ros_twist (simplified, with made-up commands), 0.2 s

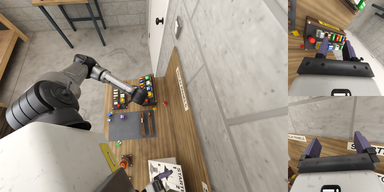R 196 -156 393, 92 -11 38, -19 -97 17, 94. L 318 315 197, 15 45 -88, 7 89 46, 42. Base. Head 56 69. Camera 191 46 906, 20 30 -93, 83 -56 0

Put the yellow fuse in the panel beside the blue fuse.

right_twist: {linear: {x: 0.000, y: 0.000, z: 0.000}, angular: {x: 0.00, y: 0.00, z: 0.00}}
right_gripper: {position: 0.094}
left_twist: {linear: {x: 0.089, y: -0.164, z: -0.041}, angular: {x: -0.16, y: -0.74, z: 1.46}}
left_gripper: {position: 0.042}
cmd_vel: {linear: {x: 0.000, y: 0.000}, angular: {z: 0.00}}
head: {pan: 0.00, tilt: 0.00}
